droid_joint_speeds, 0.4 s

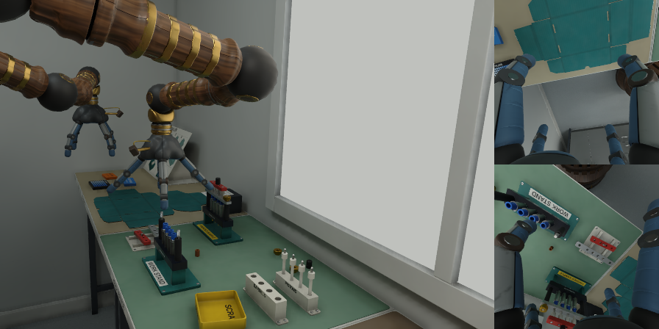R joints 33 77 -101 102 74 -83 29, 638 -72 189, 0 -1 -100, 73 68 -1, 195, tips 0 -107 179, 146 0 157, 0 107 179, -144 0 159. L joints -12 65 63 64 -55 -100 47, 823 447 240, 0 0 -100, 0 -100 0, 195, tips 0 110 179, 110 0 179, 0 -110 179, -110 0 179. Torso joints 536. Camera -232 -817 520, 87 46 -20, 47 -88 4

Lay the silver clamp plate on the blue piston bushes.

[-0.43, -0.06, 0.02, -0.60, 0.06, 0.14, -0.62, 0.00, 0.000, 0.000, 0.000, 0.000, 0.000, 0.000, 0.000, 0.000, 0.000, 0.000, 0.000, 0.000, 0.00, 0.00, 0.00, 0.01, 0.00, -0.01, 0.00, 0.00, 0.000, 0.000, 0.000, 0.000, 0.000, 0.000, 0.000, 0.000, 0.000, 0.000, 0.000, 0.000, -0.003]
